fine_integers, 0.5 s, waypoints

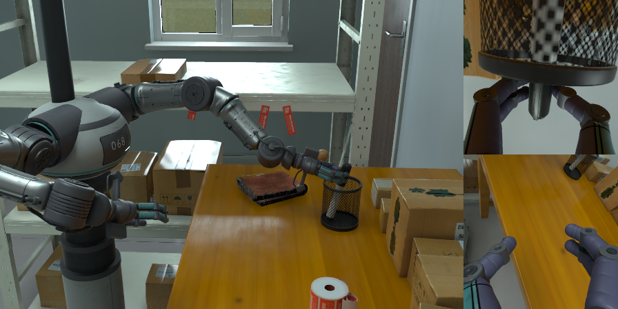R 340 -242 162, 32 80 -51, 88 -5 48, 40, tips 0 -26 96, 8 25 97, -8 25 97. L 607 151 124, 96 16 -24, -16 99 -2, 13, tips 0 13 96, 8 -12 97, -8 -12 97. Camera 747 -914 589, -33 87 -37, 93 36 0
33989,-24186,16238,-15752,-19340,-13648,3980,0,-2616,9591,760,2494,9698,-760,2494,9698,60733,15116,12432,-1637,18105,1001,1328,0,1261,9571,760,-1201,9688,-760,-1192,9657

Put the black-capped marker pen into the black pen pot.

33987,-24189,16236,-15751,-19339,-13646,3966,0,-2631,9558,760,2513,9701,-760,2513,9701,60739,15121,12043,-1640,18111,1005,1635,0,1369,9572,760,-1413,9728,-760,-1414,9696
